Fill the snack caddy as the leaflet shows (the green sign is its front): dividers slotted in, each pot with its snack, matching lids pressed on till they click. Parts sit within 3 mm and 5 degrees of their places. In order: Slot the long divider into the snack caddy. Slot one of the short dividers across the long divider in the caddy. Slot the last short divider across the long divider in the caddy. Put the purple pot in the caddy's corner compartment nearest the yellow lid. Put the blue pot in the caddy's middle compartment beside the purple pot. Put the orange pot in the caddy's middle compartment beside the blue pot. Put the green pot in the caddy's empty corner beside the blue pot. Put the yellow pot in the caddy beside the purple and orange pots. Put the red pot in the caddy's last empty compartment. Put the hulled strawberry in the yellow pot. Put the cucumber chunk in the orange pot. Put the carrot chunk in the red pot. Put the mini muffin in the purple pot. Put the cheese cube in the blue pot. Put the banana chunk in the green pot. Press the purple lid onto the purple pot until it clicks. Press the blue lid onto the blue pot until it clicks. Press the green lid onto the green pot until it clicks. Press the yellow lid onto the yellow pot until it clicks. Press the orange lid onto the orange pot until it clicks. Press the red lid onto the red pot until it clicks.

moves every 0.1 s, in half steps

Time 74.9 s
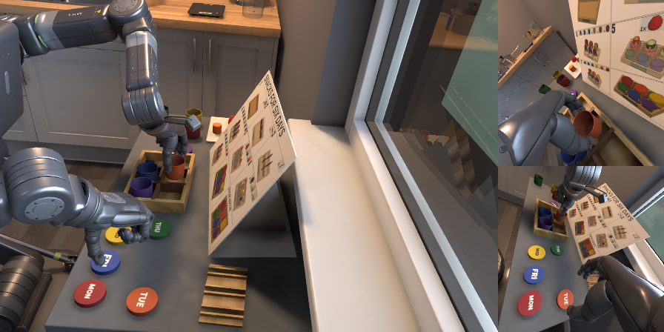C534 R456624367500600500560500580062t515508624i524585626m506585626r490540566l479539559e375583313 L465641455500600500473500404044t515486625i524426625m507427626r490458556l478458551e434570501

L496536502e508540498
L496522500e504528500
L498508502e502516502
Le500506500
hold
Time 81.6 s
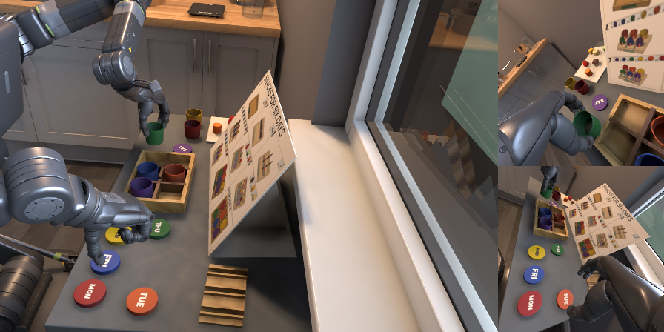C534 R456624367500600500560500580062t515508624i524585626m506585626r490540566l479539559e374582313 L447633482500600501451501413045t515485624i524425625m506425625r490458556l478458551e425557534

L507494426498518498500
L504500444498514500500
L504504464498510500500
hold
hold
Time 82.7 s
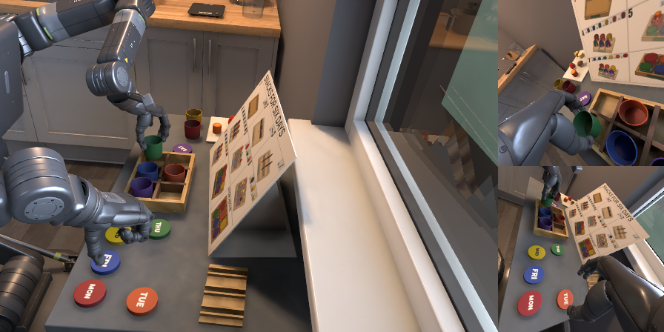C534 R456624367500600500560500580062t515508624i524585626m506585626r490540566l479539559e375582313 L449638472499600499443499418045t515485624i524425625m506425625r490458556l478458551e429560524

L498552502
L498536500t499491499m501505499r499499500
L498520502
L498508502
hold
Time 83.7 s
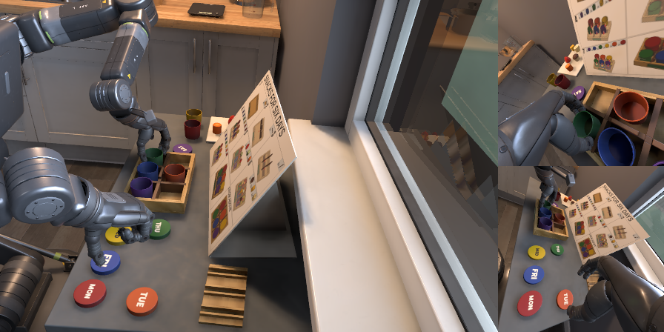C534 R456624367500600500560500580062t515508624i524585626m506585626r490540566l479539559e375582313 L448646472499600498444498417048t514487624i524425625m507424626r490457556l478458551e431565523

Lt500501500i500498500m500498500
L498496502t500502500i500497500m500497500
L498482502t500505500i500493500m500493500r500501501l500501501
L500466506500502500500t501507500i500490500m500490500r500500503
L501460532500504500500t501504500m500493500r500501504l501502505
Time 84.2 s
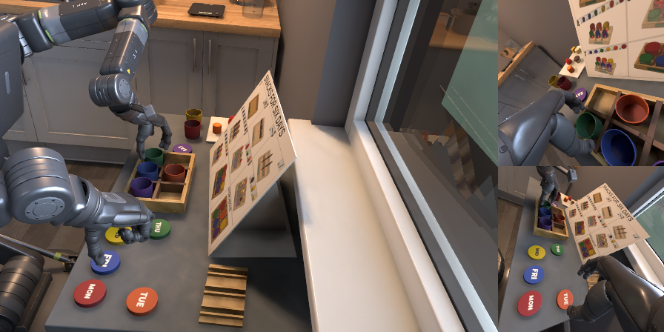C534 R456624367500600500560500580062t515508624i524585626m506585626r490540566l479539559e375582313 L449642473499600498443498418063t515493624i524415625m507415626r490458558l478459552e431564524

L501466562500506500500r501503505l501501503
L504480594500506500500r500502506l501502504e462478590
L507490614500508498500r500501505l500500504
L511496623502510498500m499500500l500500504
L515498623502510498500r500500502
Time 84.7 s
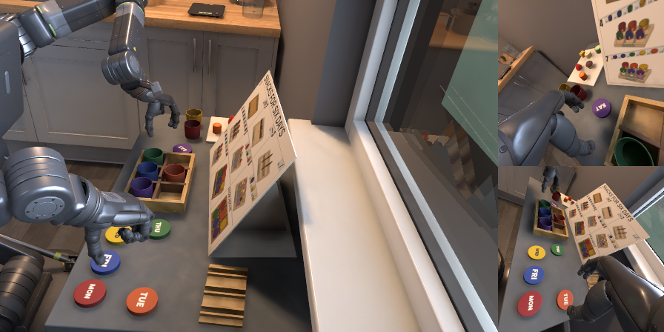C534 R456624367500600500560500580062t515508624i524585626m506585626r490540566l479539559e375582313 L451639497499600499438499422065t515493624i524413625m506414626r490460565l478461559e420560546

L525500621502510500500e426508601
L533500619500508500500e422514593
L541498616500510498500e425520579
L547498612502510498500e431538573
L548500606502510498500
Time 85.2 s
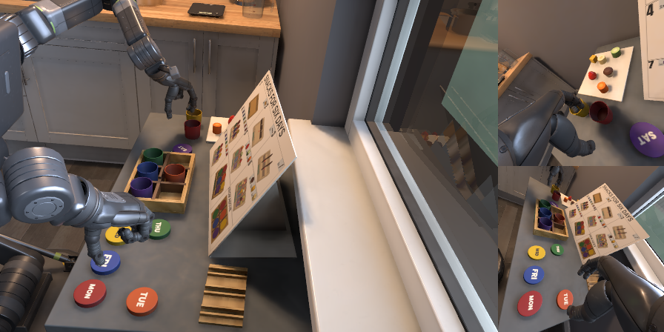C534 R456624367500600500560500580062t515508624i524585626m506585626r490540566l479539559e374582313 L460639525499600499431499427065t515493624i524413625m506413626r490460566l478461559e402565568

L546504596502508498500
L537508574
L526512551502504498500
L513508529
hold
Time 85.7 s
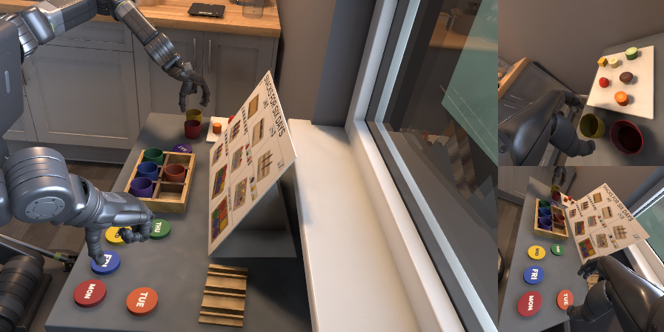C534 R456624367500600500560500580062t515508624i524585626m506585626r490540566l479539559e374582313 L468642539500600500428500430065t515493624i524413625m506413626r490460566l478461559e394571575

hold
hold
hold
hold
L500520500t500497500i500503500m500503500
L500538498t500495500i500505500m500505500
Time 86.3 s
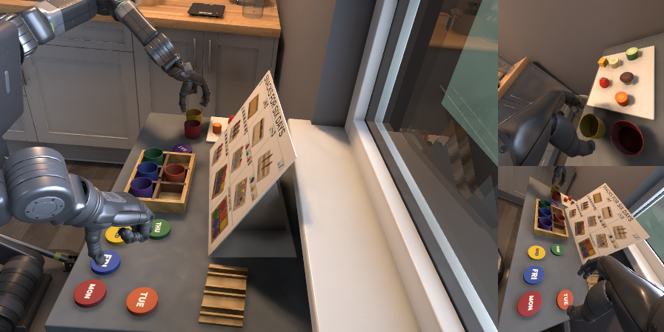C534 R456624367500600500560500580062t515508624i524585626m506585626r490540566l479539559e374582313 L468642539500600500429501430065t515493624i524413625m506414626r490460566l478461559e394571575

L500538500t500495500i500505500m500505500
L500522500498500500500t500495500i500505500m500505500
Lt500496500i500505500m500505500
L498502500t500496500i500505500m500506500
Lt500496500i500505500m500506500
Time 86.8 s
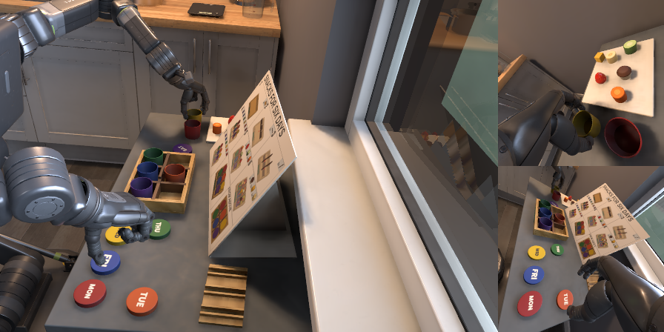C534 R456624367500600500560500580062t515508624i524585626m506585626r490540566l479539559e374582313 L468648539500600500428500430048t515486624i524422625m506422626r490460566l478461559e396573574

Lt500496500i500505500m500502500
Lt500501500i500505500m500500499
Lt500497500i499501500m500503499
Lt500492499i499502499m500505498r500500498l501500499
Lt501489499i499502499m500505499r500500497l501500497
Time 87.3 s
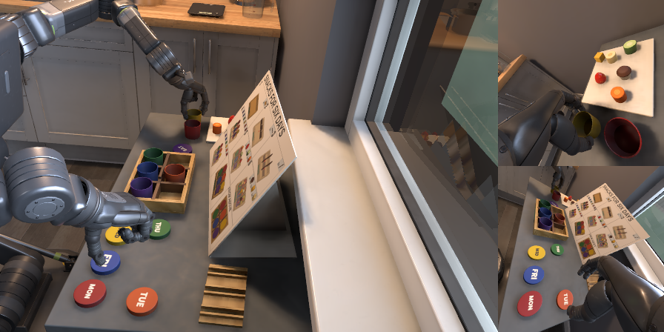C534 R456624367500600500560500580062t515508624i524585626m506585626r490540566l479539559e374582313 L468648539500600500428500430046t515486624i524425625m506425625r490460566l479461559e396573574

Li500503499r500500497
Li500504500m500505499r500500497l501500497
Lr500500497
L498490500r500500497l500500498
L498478500
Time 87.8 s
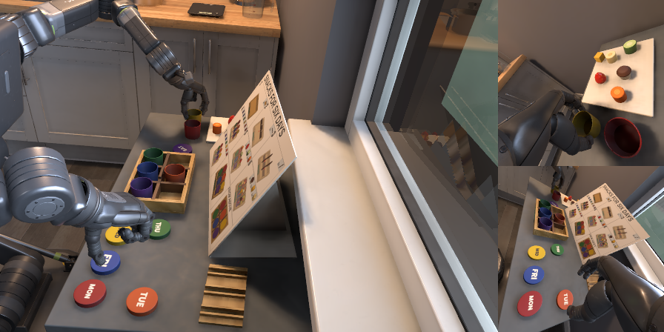C534 R456624367500600500560500580062t515508624i524585626m506585626r490540566l479539559e374582313 L468648539500600500428500430045t515485624i524425625m506425625r490460561l479461555e396573574

L498456498t500491499r500499497l500500498
L498434496
L497420476r500499498l500499498
L496420446
L496438416r500499498e544460460
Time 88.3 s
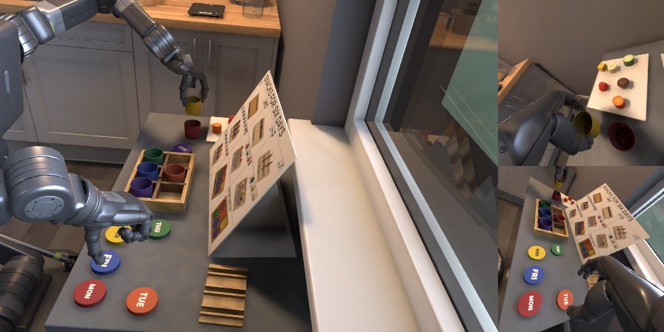C534 R456624367500600500560500580062t515508624i524585626m506585626r490540566l479539559e374582313 L468634534500600499428500430045t515485624i524425625m506425625r490459558l478460552e396568573

L496458396e560460444
L497478388r500499499l500499499e569466435
L495490384e571472427
L495496384r499498499l500499499e572476417
L495500384
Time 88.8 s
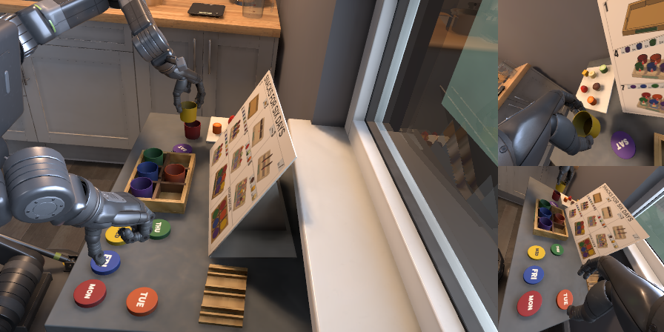C534 R456624367500600500560500580062t515508624i524585626m506585626r490540566l479539559e374582313 L467628507500600500429500430045t515485624i524425625m506425625r490458556l478459551e412560557

L497498384
L495498384
L495498384e552492400
L495498386e546496400
L495498384e541498394
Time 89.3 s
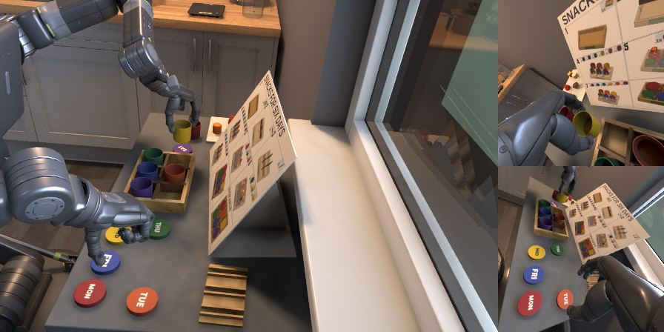C534 R456624367500600500560500580062t515508624i524585626m506585626r490540566l479539559e374583313 L467628479500600500429500430045t515485624i524425625m506425625r490457556l478458551e426559534

L495498386e532502395
L495498384e527506393
L495500386e521512391
L495504392e514516395
L496508402e512530404
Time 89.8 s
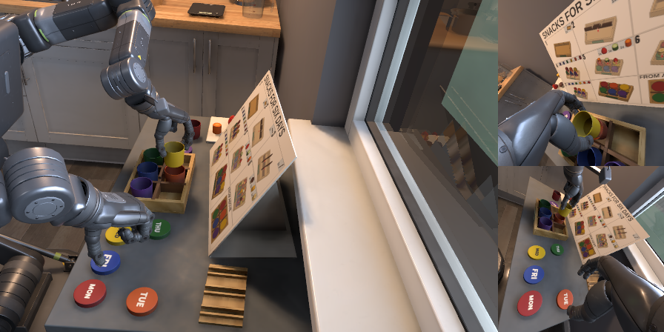C534 R456624367500600500560500580062t515508624i524585626m506585626r490540566l479539559e374582313 L466629450500600500429500430045t515485624i524425625m506425625r490457556l478458551e432560507

L495516422e513550428
L496524448e514562455
L497524472e509548474
L498514490e505526488
hold
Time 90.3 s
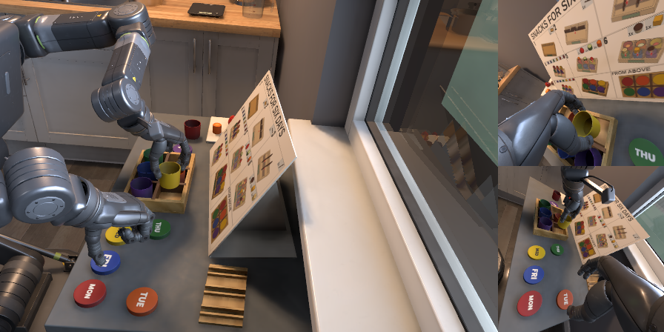C534 R457624367500600500560500580062t515508624i524585626m506585626r490540566l479539559e375582313 L465633438500600500429500430045t515485624i524425625m506425625r490457556l478458551e434571497

hold
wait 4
L498498504
hold
hold
hold
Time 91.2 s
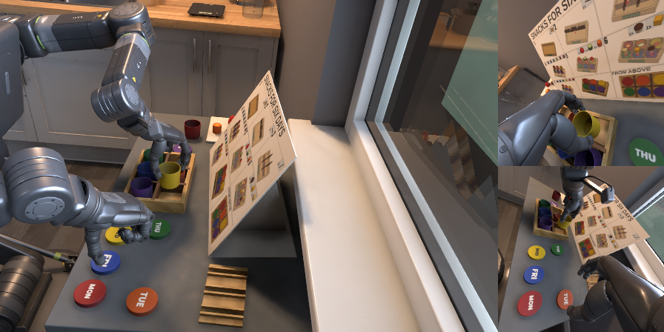C534 R456624367500600500560500580062t515508624i524585626m506585626r490540566l479539559e375583313 L465634438500600500428500430045t515485624i524425625m506425625r490457556l478458551e434571497

L496522500500500498500e506536498
L494546500500500496500e510568498
L494560500e508576498
L498550502e504554496
L498536502500500498500e500538496
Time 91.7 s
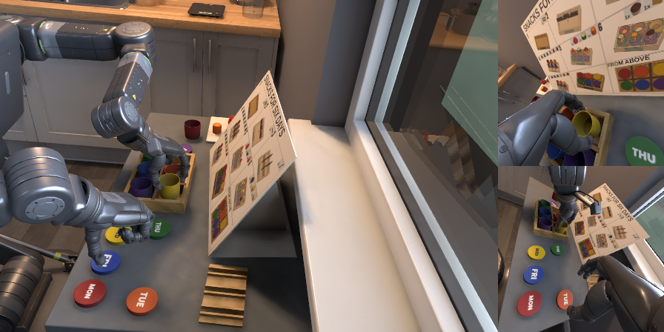C534 R457624367500600500560500580062t515508624i524585626m506585626r490540566l479539559e375582313 L465643438502600500429501430045t515485624i524425625m506425625r490457556l478458551e436583497

L498522502e500528498
L498508500e500516498
hold
hold
hold
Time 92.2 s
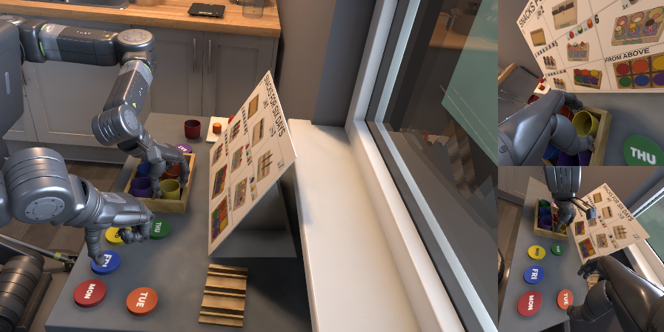C534 R456624367500600500560500580062t515508624i524585626m506585626r490540566l479539559e375583313 L465646437502600500428502430045t515485624i524425625m506425625r490457556l478458551e436587497

L498498502
Lt501496500i500502500m500503500
Lt499500500i500501500m500501500
Lt500501500i500499500m500499500
Lt500501500i500498500m500498500
Lt500502500i500497500m500497500
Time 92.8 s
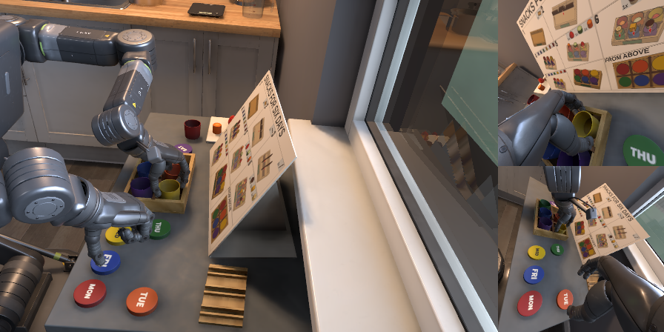C534 R456624367500600500560500580062t515508624i524585626m506585626r490540566l479539559e375583313 L465646437502600500428502430048t515487624i524424626m506423625r490457556l478458551e436587497

Lt500503500i500497500m500497500
L498488502t500508500i500490500m500492500r500502504l500501503
L498472502t500506500m500492500r500501503
L497460516r500502507l501502506
L494464540r500500504e500462536
